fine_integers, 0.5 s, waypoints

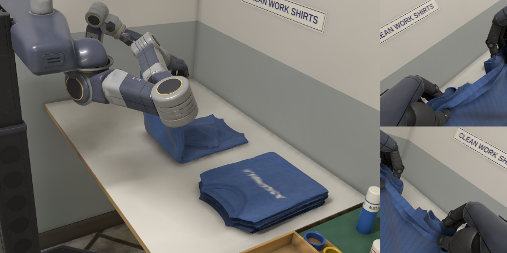R 396 -106 1108, 20 25 -95, 93 27 26, 1, tips 16 50 123, 22 65 125, 5 67 126, -12 57 121, -27 62 109. L 401 65 1109, 20 -25 -95, -92 28 -27, 0, tips 16 -50 122, 21 -66 126, 4 -65 124, -12 -57 120, -28 -62 110. Base. Camera -328 -1288 1692, 50 72 -47, 84 -54 7
39627,-10608,110812,18185,24985,5030,80,1558,5018,12320,2224,6544,12529,461,6651,12551,-1235,5686,12062,-2709,6152,10887,40146,6499,110861,-18011,25083,-5076,45,1618,-4981,12205,2141,-6555,12553,425,-6497,12449,-1234,-5687,11997,-2782,-6244,10955,0,0,0

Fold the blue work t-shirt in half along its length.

41488,-10689,110153,18247,25037,4938,0,2031,8309,10317,2027,4356,11772,480,5405,12085,-1231,5641,12044,-2706,6158,10886,41986,6406,110119,-18130,25197,-4863,0,2063,-7982,10321,2017,-4354,11761,464,-5643,12192,-1232,-5666,11978,-2789,-6247,10954,-17,1,0
